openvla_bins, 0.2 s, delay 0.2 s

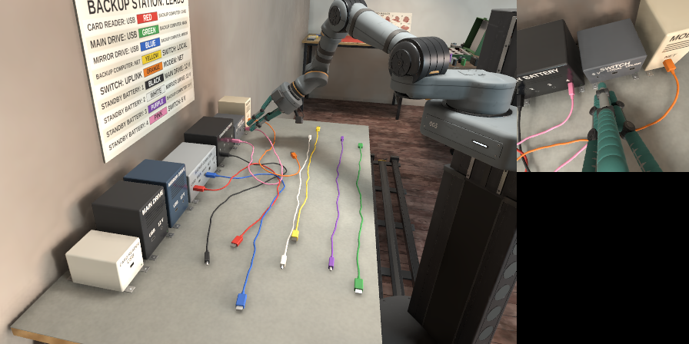R -22 -172 1405, -73 52 45, -12 -75 65, 13. Base. Camera 552, 1 -89 -45

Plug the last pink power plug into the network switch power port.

122 133 130 128 128 128 0 128 128 128
